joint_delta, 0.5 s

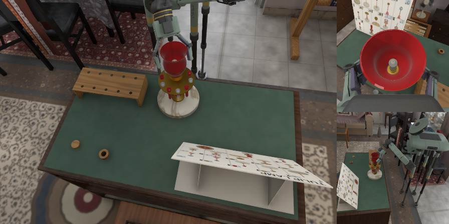R joints -95 103 52 130 99 97 109, 618 236 273, 57 42 -70, 60 -80 0, 102. Torso joints 610. Base. Camera 1121 472 920, -41 -25 -88, -37 93 -9

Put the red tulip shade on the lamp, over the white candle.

R495511473502474513496502
